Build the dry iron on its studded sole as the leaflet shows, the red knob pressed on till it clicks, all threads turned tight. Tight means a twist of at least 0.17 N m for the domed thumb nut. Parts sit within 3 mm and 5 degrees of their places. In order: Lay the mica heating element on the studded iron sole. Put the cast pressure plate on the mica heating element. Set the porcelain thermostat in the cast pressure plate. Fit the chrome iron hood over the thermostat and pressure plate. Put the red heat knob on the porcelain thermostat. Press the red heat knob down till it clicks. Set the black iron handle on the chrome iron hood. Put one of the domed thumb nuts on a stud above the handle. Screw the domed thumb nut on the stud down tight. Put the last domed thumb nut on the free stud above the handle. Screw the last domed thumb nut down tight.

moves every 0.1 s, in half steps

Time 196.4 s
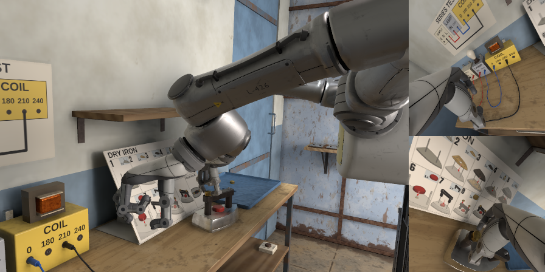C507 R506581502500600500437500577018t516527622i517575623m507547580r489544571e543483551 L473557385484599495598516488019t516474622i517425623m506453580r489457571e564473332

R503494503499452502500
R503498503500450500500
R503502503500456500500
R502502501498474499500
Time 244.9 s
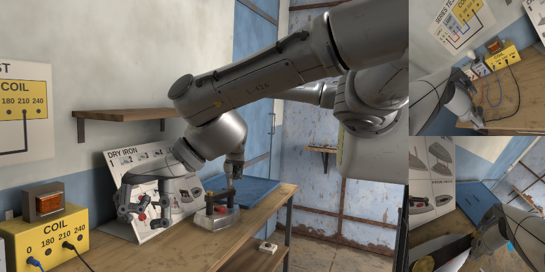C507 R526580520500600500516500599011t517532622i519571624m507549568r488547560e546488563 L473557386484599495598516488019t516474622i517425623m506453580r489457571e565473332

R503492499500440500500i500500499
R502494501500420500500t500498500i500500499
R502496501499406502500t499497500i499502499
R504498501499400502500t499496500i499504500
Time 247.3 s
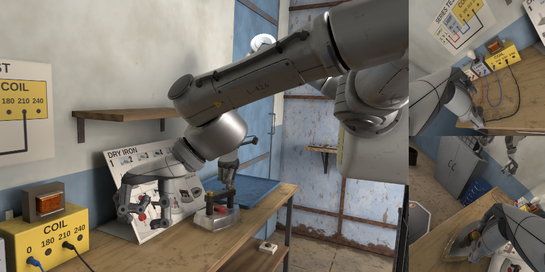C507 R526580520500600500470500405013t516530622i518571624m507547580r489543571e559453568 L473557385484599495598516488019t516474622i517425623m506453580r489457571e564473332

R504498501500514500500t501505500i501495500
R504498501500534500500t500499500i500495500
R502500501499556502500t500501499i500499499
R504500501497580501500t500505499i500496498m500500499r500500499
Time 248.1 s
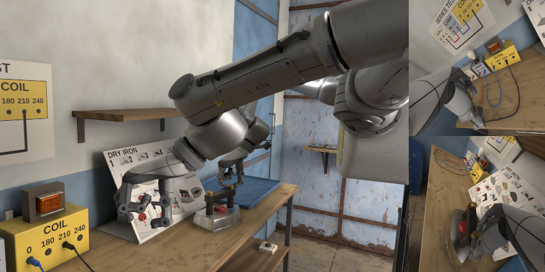C507 R526580521501600500402501479009t517533622i518569623m507548576r489543567e568474593 L473557386484599495598516488019t516474622i517425623m506453580r489457571e565474332

R503498497501604503500t500507498m500500497r500500497e453566470
R503498497499604502500t500507499i502491497m500500497r500500497
R503498497501606503500t500507498i502490496m500500497r500501497
R503500497502606501500t500507498m500500497r500501497
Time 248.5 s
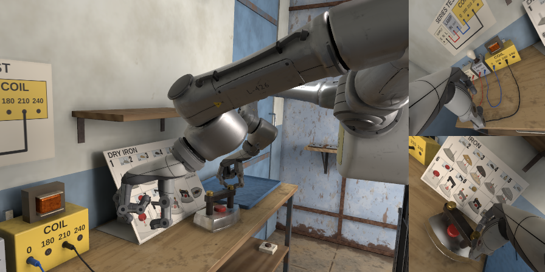C507 R526580521501600499415501552009t517533622i519568623m507548571r489544563e558486585 L473557386484599495598516488019t516474622i517425623m506453580r489457571e564473332

R503500497502604501500t500507498m500500497
R503500497502604501500t500507498i501491497m500500497r500501498e457534432
R503502497502604501500t500507498m500501498e457490417
R501500496502604501500t500507498r500501499e464472421
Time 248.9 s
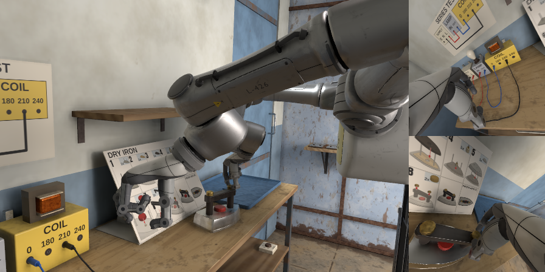C507 R527580520500600499474501597009t517533622i518568623m507548568r489545561e549492571 L473557386484599495598516488019t516474622i517425623m506453580r489457571e564473332

R501498498502602501500t500507498r500502499e475478440
R501498498500582500500t500507498e485494462
R500500500500558500500t500507499i502490496
R500500500500530500500t500506499
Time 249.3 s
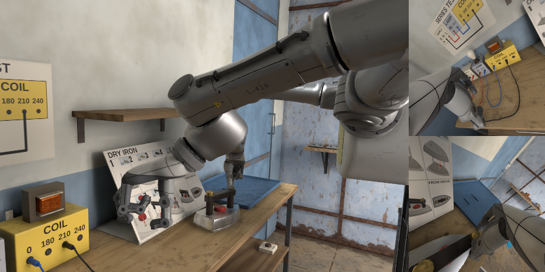C507 R526580520500600500527500596009t517533622i519568624m507549568r489547560e546490564 L473557386484599495598516488019t516474622i517425623m506453580r489457571e564474332

R500500500500510500500t499506499
Rt500507498
Rt500507498
R501502498500498500500t500505498i501493497
R501500498500488500500t500502500i500497499
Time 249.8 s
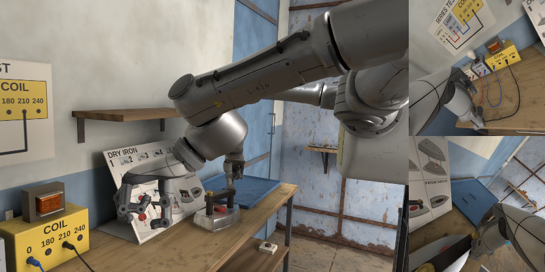C507 R526580520500600500528500596009t517533622i519568624m507549568r489547560e546490564 L473557386484599495598516488019t516474622i517425623m506453580r489457571e564474332

R501498498500476500500t500499500i499500500
R501496498499458502500i500500499
R503494499499438502500t500498500i501500499
R502494501500418500500
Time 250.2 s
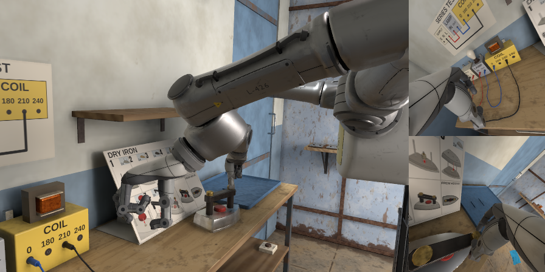C507 R526579520500600500499500600011t517532622i518571624m507549568r489547560e546486563 L473557386484599495598516488019t516474622i517425623m506453580r489457571e565474332

R502496501500406500500t499496500i500502500
R504496501500400500500i499504500
R504498501500398500500
R503498503499398502500m500499503r500499503
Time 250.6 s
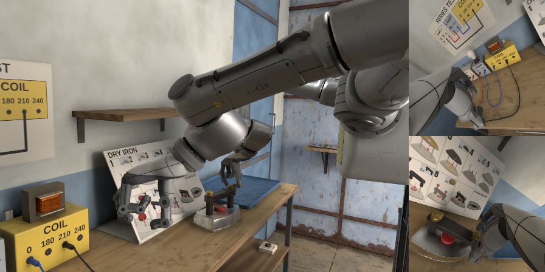C507 R526579520501600500441500581016t516528622i518573623m507549568r489547560e550477568 L473557385484599495598516488019t516474622i517425623m506453580r489457571e564474332

R503498503499400502500m500499507r500497506e538454552
R503498503498400499500m500498508r500497507
R503498503498398499500m500500507r500498507e550456554
R501496503497398501500m499500505
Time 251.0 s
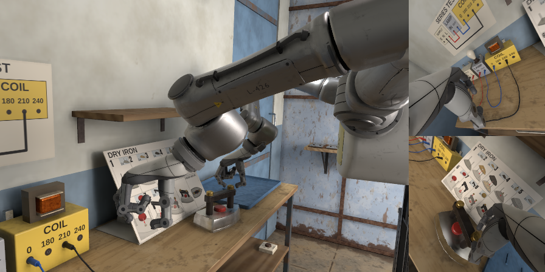C507 R526579520501600501400501510016t516528622i518574623m507547577r489544568e559468579 L473557386484599495598516488019t516474622i517425623m506453580r489457571e564474332

R501496503497398501500r500500503
R501498504498400499500m500500502e532460518
R501500504498400499500r500500501e514462494
R497498501497398501500
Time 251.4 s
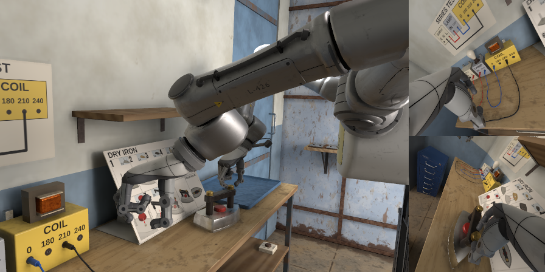C507 R527580520500600501420501439017t516528622i518574623m507547580r489543571e566459583 L473557386484599495598516488019t516474622i517425623m506453580r489457571e564473332

R496496501498402499500
R497498501499422497500
R499504502499446497500
R501506503500472500500
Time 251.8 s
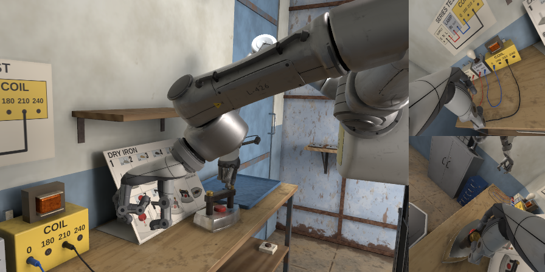C507 R526580520500600500467500406017t516528622i518574623m507547580r489543571e561453570 L473558385484599495598516488019t516474622i517425623m506453580r489457571e565474332

R503502503500490500500e489502482
hold
hold
R500498500500502500500t500501500i500499500
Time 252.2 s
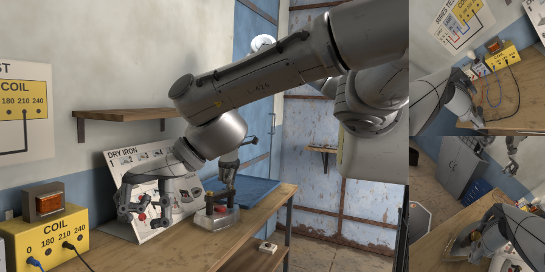C507 R526580521500600500472500404017t516528622i518574623m507547580r489543571e560453568 L473557386484599495598516488019t516474622i517425623m506453580r489457571e565474332

R500498500500504500500t501504500i500495500
R502498501500508500500
R504498501500514500500t501504500i500495500
R503498503500534500500t500499500i501495500
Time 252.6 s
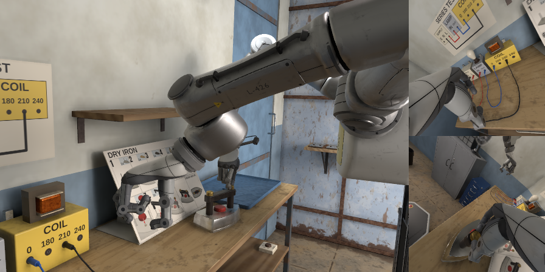C507 R526580520500600500466500406011t516531622i518570623m507547580r489543571e560453569 L473557386484599495598516488019t516474622i517425623m506453580r489457571e565474332

R504500501499556502500t500500501i500500501
R504500499499580502500t500504499i500498499m500500499
R506500502500596500500t501508498i501495497m500500497r500500497e538580606
R505498504500602500500t501510497i501492496m500500496e529600595
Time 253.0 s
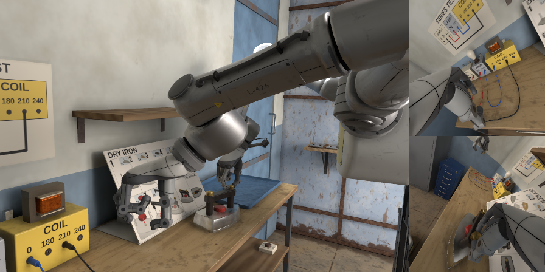C507 R526580520501600500423501437010t516531622i518568623m507547579r489543570e566461585 L473557386484599495598516488019t516474622i517425623m506453580r489457571e565474332

R505498504499604502500t500509498r500500497e504600554
R504498499499604502500t500507498i501491497m500500497r500500497
R503498499501604503500t500507498m500500497r500500497
R503498499501604503500t500507498m500500497r500500497e442556446
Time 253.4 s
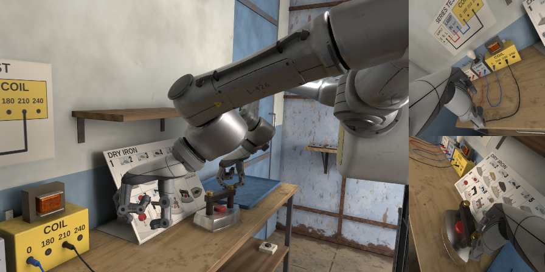C507 R526580521501600500400501507009t517533622i518569623m507547574r489543566e563479590 L473557385484599495598516488019t516474622i517425623m506453580r489457571e564473332

R503500499501606503500t500507498m500500497r500501497
R503500499502606501500
R503500497502604501500t500507498m500500497r500501497
R503500497502604501500t500507498m500500497e459544437
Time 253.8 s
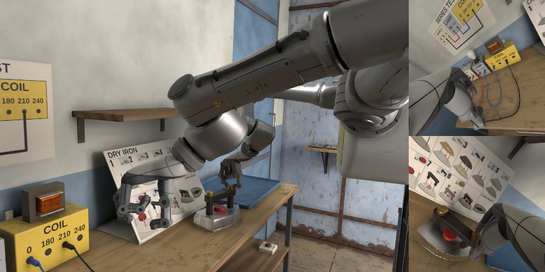C507 R526580521500600499433501574008t517533622i518568623m507547571r489545563e553490577 L473557385484599495598516488019t516474622i517425623m506453580r489457571e564473332

R503500497502604501500t500507498m500501497r500501498e462504429
R503500497502604501500t500507498e467482427
R501498498502602501500t500507498m500501499r500502499e477488447
R503498499500582500500t500507498e486492464
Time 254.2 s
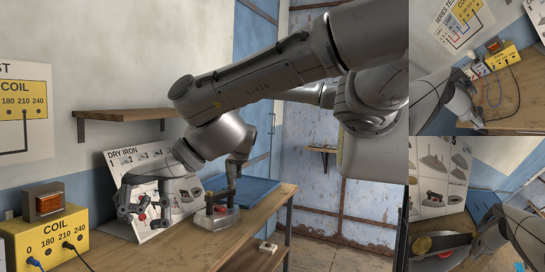C507 R526580520500600500502500600009t517533622i518569624m507548568r489546561e547490565 L473558385484599495598516488019t516474622i517425623m506453580r489457571e565474332

R502500501500558500500t500506498e492492479
R502500501500530500500t500506498i502491496
Rt500506498
Rt500507498
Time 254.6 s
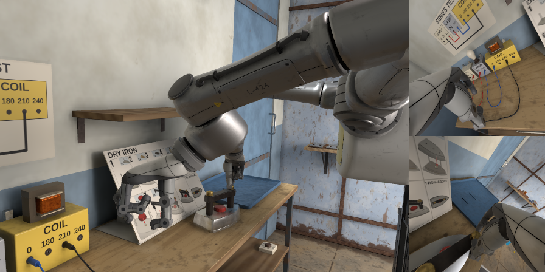C507 R526580520500600500528500596009t517533622i518568623m507548568r489547560e546489563 L473557386484599495598516488019t516474622i517425623m506453580r489457571e565474332

R502500501500500500500t499507499
R502500501500498500500t500505499i501493498
R503498499500488500500t500502499i500498499
R501498498500476500500t500500499i500501500
R501496498500458500500t500499500
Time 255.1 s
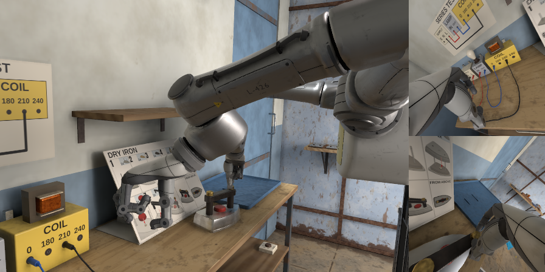C507 R526580520500600500520500598010t517533621i518570624m507548568r489547560e546488562 L473557386484599495598516488019t516474622i517425623m506453580r489457571e565474332

R502492501500440500500t500498500
R504492501499420502500i500499499
R504496501500406500500t500496500i500502499
R504498501500400500500i500503500
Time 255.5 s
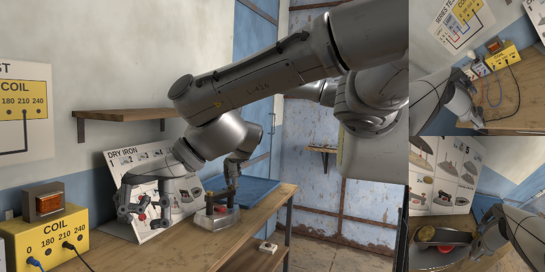C507 R526579520500600500466500594013t517531621i518571623m507548568r489547560e547480564 L473557385484599495598516488019t516474622i517425623m506453580r489457571e565474332

R504498501500398500500i500503500m500500501r500499501
R503498503499398502500t500499501m500499506r500498505e531452541
R503498503497398501500t500499501i499501501m500498508r500497507
R503496503498400499500m500499508r500498507
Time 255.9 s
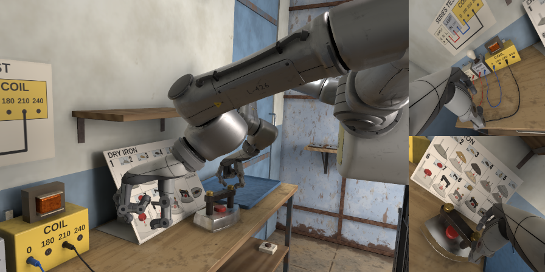C507 R526579520500600500415500553016t516528622i518573623m507547572r489545563e554470572 L473557386484599495598516488019t516474622i517425623m506453580r489457571e564474332

R503496503500400500500i499500500m500500506r500499506e546458552
R501498503499398502500
R501498503498398499500m500500502
R503498505498400499500r500500501e537470529
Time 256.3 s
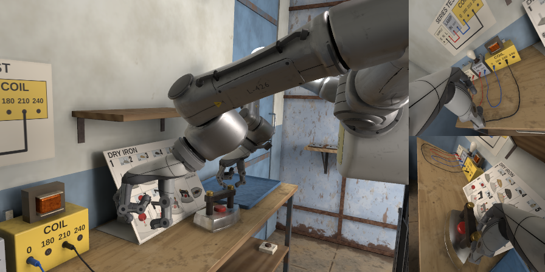C507 R526579520500600501402500481016t516528622i517574623m507547579r489544571e563462581 L473557386484599495598516488019t516474622i517425623m506453580r489457571e564473332

R501498504498400499500e520470504
R497498501496400499500
R496496501496404499500
R497500501498422499500e466474422
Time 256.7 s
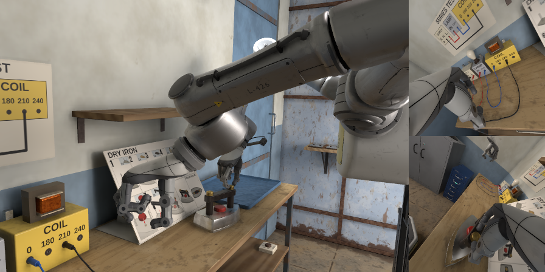C507 R526579520500600500440500420016t516528622i517574623m507547580r489543571e563454575 L473557386484599495598516488019t516474622i517425623m506453580r489457571e564473332

R499506502500444500500
R499504502500470500500
hold
hold
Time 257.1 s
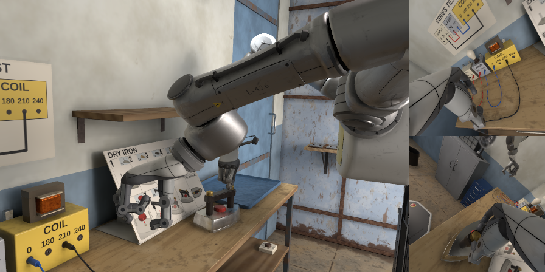C507 R526580520500600500472500404016t516528622i517574623m507547580r489543571e559452567 L473557386484599495598516488019t516474622i517425623m506453580r489457571e565474332

hold
R500498500500502500500t500502500i500499500
R500498500500504500500t501505500i501495500
R502500501500508500500
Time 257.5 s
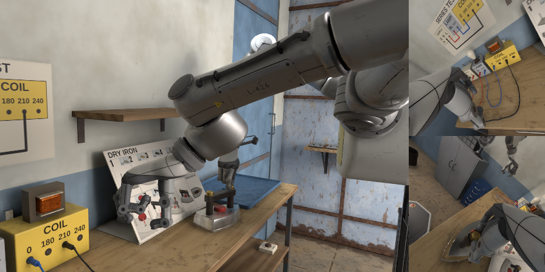C507 R526580520500600500471500404013t516530622i518572623m507547580r489543571e559452567 L473557385484599495598516488019t516474622i517425623m506453580r489457571e565474332

R504500501500514500500t501505500i501495500
R504498501498534499500t500499500i500495500
R504498501498556499500t500502499i500498499
R504500499500580500500t501506498i501496498m500500498r500500498
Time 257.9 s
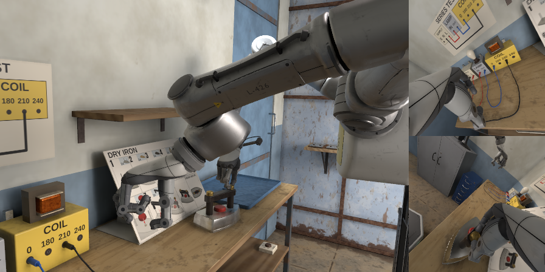C507 R526580520501600500449500414011t516530622i518568624m507547580r489543571e562454574 L473557385484599495598516488019t516474622i517425623m506453580r489457571e565474332

R506500500500596500500t501511497i501494497m500500496r500500497e541588616
R508500502500602500500t501511497r500500497e532612605
R506498502501604503500t501510498i501494498m500500497r500500497e507608559
R502500501501604503500t500507498i501492497m500500497r500500497
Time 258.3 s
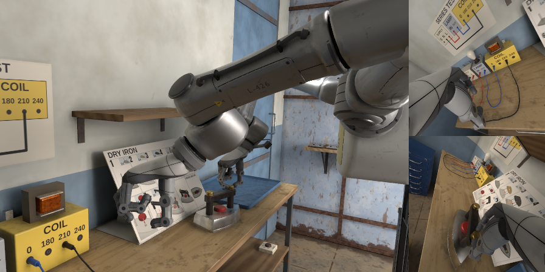C507 R526580521501600500405501469007t517534621i518569623m507547575r489544568e568473592 L473557386484599495598516488019t516474622i517425623m506453580r489457571e565473332

R503500499501604503500t500506499i501491497m500500497r500500497e452570466
R503500499501606503500t500506498m500500497r500501497
R503502499501606503500t500505498i501492497m500500497r500501497
R503502499502604501500t500503499i501496498
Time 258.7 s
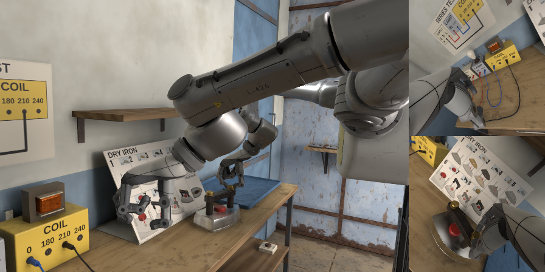C507 R526580520500600499410501544007t517534621i518568623m507547572r489544564e558486584 L473557385484599495598516488019t516474622i517425623m506453580r489457571e564474332

R503502499502604501500
R503502497502606501500t500503500i501496499m500501501r500501501e455532429
R503502497502606501500e459494424
R503500497502604501500e465476424
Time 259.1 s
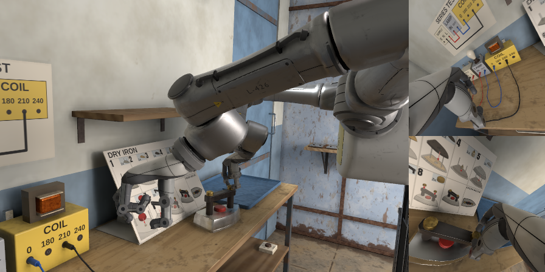C507 R526580520500600499465501594008t517533622i519569623m507548571r489545564e549491571 L473557386484599495598516488019t516474622i517425623m506453580r489457571e564473332

R503500499502600501500e476476442
R500500500500582500500t500503499m500500501r500499501e486492464
R502500501500558500500t500503499
R502502501500530500500t500503499
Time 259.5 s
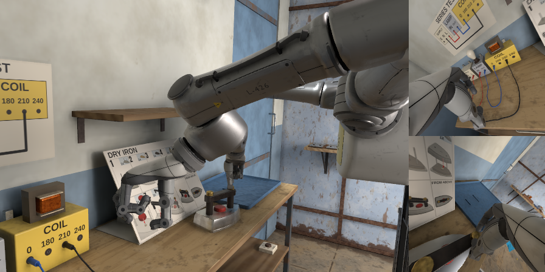C507 R526580520500600500525500597008t517534622i519569623m507548572r489545565e546489563 L473557385484599495598516488019t516474622i517425623m506453580r489457571e565474332

Rt500503499
hold
hold
R502500501500488500500t500502500i500498499
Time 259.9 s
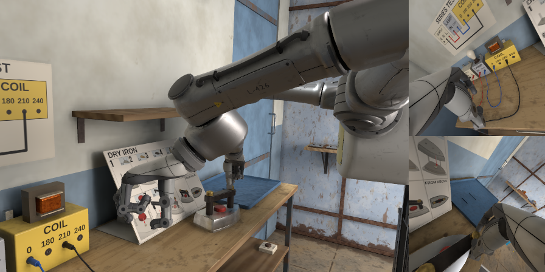C507 R526580520500600501529499596009t517533622i519568623m507548573r489544565e546490563 L473557386484599495598516488019t516474622i517425623m506453580r489457571e565474332

R500498500500474500500t500499500i500499500
R501496498499454502500i500501500
R503494499497438501500t500499500
R504494499498420499500t500499500i500501500
